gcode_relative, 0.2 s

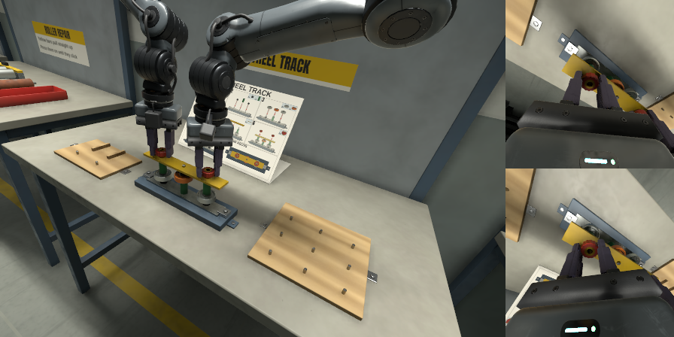R 292 -105 967, 0 0 -100, -66 75 0, 31. L 303 46 965, 0 0 -100, 40 -92 0, 30. Base. Camera -109 -365 1255, 82 30 -49, 41 -90 14

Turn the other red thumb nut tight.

T1 G91 G1 X-0.3 Y0.0 Z0.0 A0.0 B0.0 C-12.5 S0.5
T2 G91 G1 X-0.2 Y0.1 Z-0.3 A0.0 B-0.1 C-12.2 S1.2
